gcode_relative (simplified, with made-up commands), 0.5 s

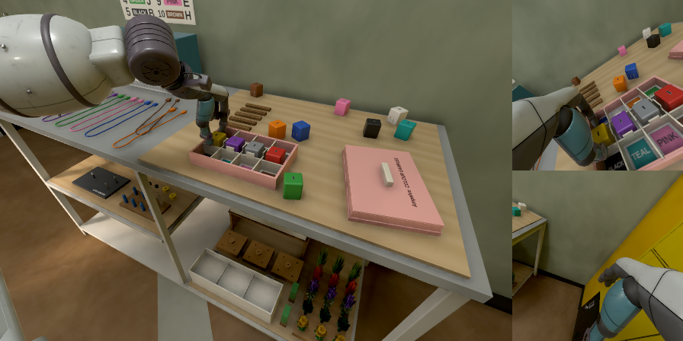R 635 -538 248, 0 0 -100, 100 0 0, 119, tips 21 -14 152, 30 130 154, 6 130 155. L 593 484 68, 4 2 -100, -96 -27 -4, 24, tips 21 -27 153, 22 -87 154, 9 -56 78. Base. Head 40 39. Camera 247 55 378, 59 50 -63, 64 -77 0

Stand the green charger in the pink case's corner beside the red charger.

T2 G91 G1 X-1.3 Y-27.2 Z35.7 A-0.1 B-0.1 C2.8 S31.0
T2 M100 (thumb) -0.1 3.6 0.0
T2 M100 (index) -1.0 -6.2 0.4
T2 M100 (middle) 0.0 -0.3 7.9
